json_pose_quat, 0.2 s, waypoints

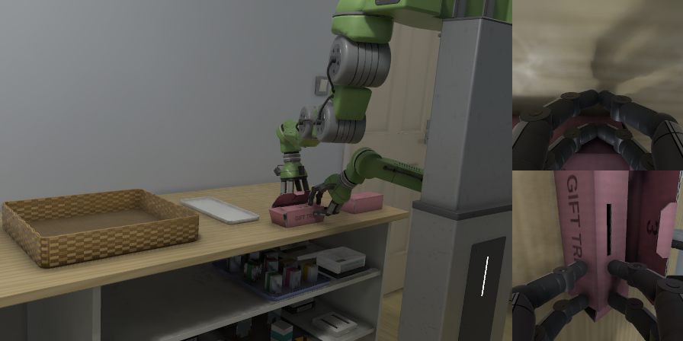R 425 -43 853, 71 4 -70, 70 4 71, 18, tips 19 -17 147, 18 18 147, -18 18 147, -18 -17 146. L 524 -37 833, -24 -2 -97, 6 -100 0, 0, tips 18 7 146, 18 -6 146, -18 -6 146, -18 7 146. Base. Camera -718 1042 1242, 80 -58 -18, -58 -82 6
{"right": {"position": [0.425, -0.043, 0.853], "rotation": [0.267, 0.632, 0.671, 0.281], "gripper": 0.018, "thumb": [0.019, -0.017, 0.147], "index": [0.018, 0.018, 0.147], "middle": [-0.018, 0.018, 0.147], "ring": [-0.018, -0.017, 0.146]}, "left": {"position": [0.524, -0.037, 0.833], "rotation": [0.004, 0.992, 0.029, -0.122], "gripper": 0.000, "thumb": [0.018, 0.007, 0.146], "index": [0.018, -0.006, 0.146], "middle": [-0.018, -0.006, 0.146], "ring": [-0.018, 0.007, 0.146]}, "base": [0.000, 0.000, 0.000]}

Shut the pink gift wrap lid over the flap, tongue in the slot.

{"right": {"position": [0.425, -0.044, 0.851], "rotation": [0.270, 0.631, 0.669, 0.285], "gripper": 0.019, "middle": [-0.018, 0.017, 0.147]}, "left": {"position": [0.537, -0.036, 0.835], "rotation": [0.002, 0.993, 0.030, -0.115], "thumb": [0.018, 0.004, 0.144], "index": [0.018, -0.002, 0.144], "middle": [-0.018, -0.002, 0.144], "ring": [-0.018, 0.004, 0.144]}}
